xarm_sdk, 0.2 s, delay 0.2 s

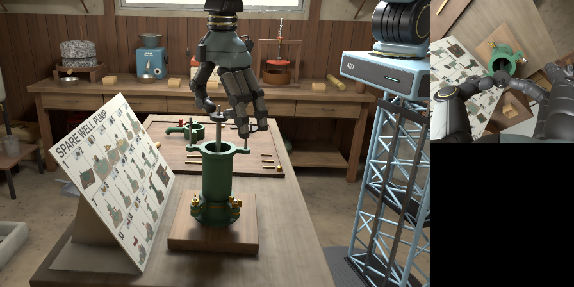R 686 265 1162, 0 -2 -100, -54 84 -1, 29, tips 0 -28 158, 30 94 176, 0 24 160, -30 95 176. Base. Camera 859 985 1392, -21 -90 -37, -98 21 2
arm.set_servo_cartesian([686.0, 265.0, 1161.5, -179.2, -0.7, -147.0])
arm.set_gripper_position(159)
arm.move_thumb(0.0, -28.2, 158.4)
arm.move_index(30.3, 94.5, 176.0)
arm.move_middle(0.0, 23.6, 160.2)
arm.move_ring(-30.3, 94.9, 176.0)
base.move(0.0, 0.0, 0.0)

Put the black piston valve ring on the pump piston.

arm.set_servo_cartesian([686.0, 265.3, 1131.9, -179.2, -0.7, -147.0])
arm.set_gripper_position(76)
arm.move_thumb(0.0, -22.1, 155.9)
arm.move_index(30.3, 94.4, 176.1)
arm.move_middle(0.0, 13.1, 155.5)
arm.move_ring(-30.3, 94.5, 176.2)
